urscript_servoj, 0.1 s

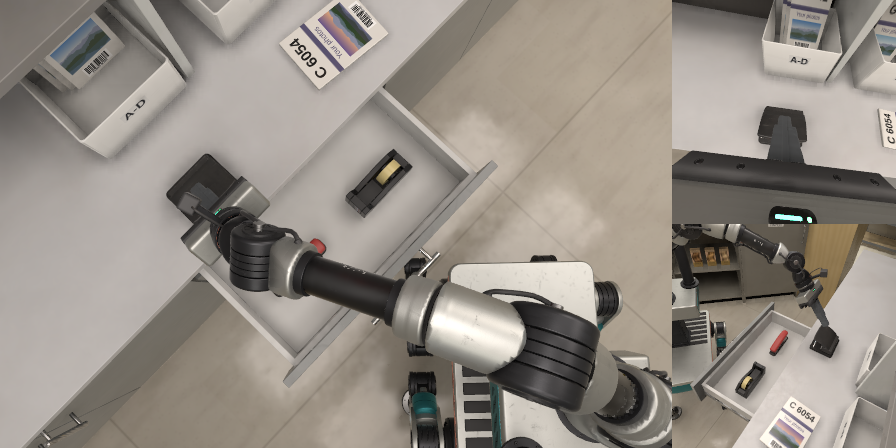R joints -62 43 8 71 -35 33 -135, 383 682 1024, 45 46 -76, 71 -70 0, 0. Torso joints 162. Camera 215 457 1917, 12 0 -99, -2 -100 0
servoj([-1.0806, 0.7424, 0.1429, 1.2309, -0.6168, 0.5828, -2.3632])
rq_move(255)
set_torso([0.162])

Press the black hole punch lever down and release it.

servoj([-1.0763, 0.7522, 0.1444, 1.2346, -0.6205, 0.5668, -2.3670])
